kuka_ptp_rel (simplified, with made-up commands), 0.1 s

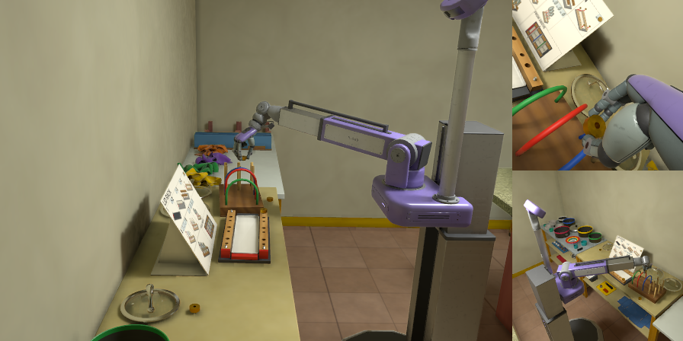R joints 39 96 187 34 -80 -67, 663 -349 1076, 0 0 -100, 89 45 0, 24, tips 15 28 121, 24 67 122, 6 68 123, -8 28 65, -17 31 57. Torso joints 707. Base. Camera 657 1756 1659, -2 -96 -29, -100 2 2

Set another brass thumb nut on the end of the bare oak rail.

GRIP(9.8)
SET_base({forward 7.4, left 27.9, turn_left -0.09})
